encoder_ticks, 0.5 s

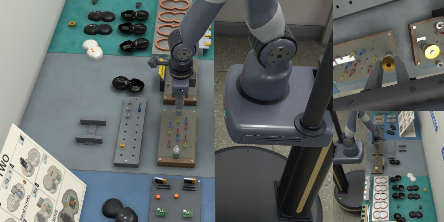R joints -12 27 127 0 27 -169, 316 55 885, 0 0 -100, 2 -100 0, 25. Torso joints 528. Base. Camera 313 1020 1902, 3 -67 -74, -100 -5 0
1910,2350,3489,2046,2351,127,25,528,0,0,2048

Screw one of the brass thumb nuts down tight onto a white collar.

1914,2365,3490,2057,2336,255,0,528,0,0,2048
